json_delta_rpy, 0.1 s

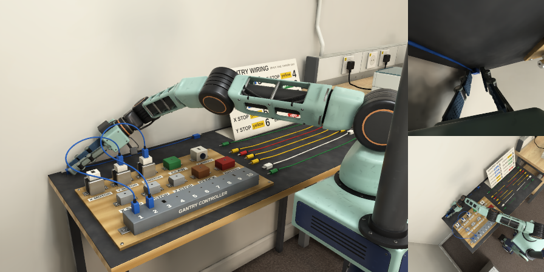R 733 439 22, 19 82 -54, -98 20 -4, 27. Base. Camera -309 676 514, 76 -53 -37, -58 -82 -1

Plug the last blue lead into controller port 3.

{"arm": {"position": {"x": 0.4, "y": 0.2, "z": -0.1}, "grip": 0.20}}
